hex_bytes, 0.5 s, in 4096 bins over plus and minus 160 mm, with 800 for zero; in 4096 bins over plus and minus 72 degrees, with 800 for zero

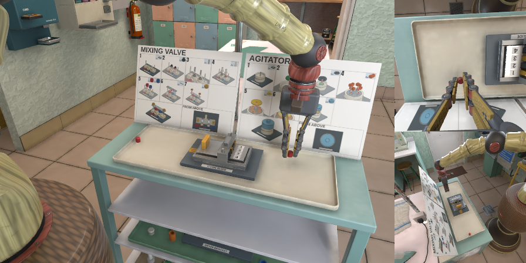R 261 441 698, 0 100 0, -94 0 35, 13. Camera 494, 0 48 88, 100 1 0

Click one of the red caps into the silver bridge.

7ECBD0507800800800FF4
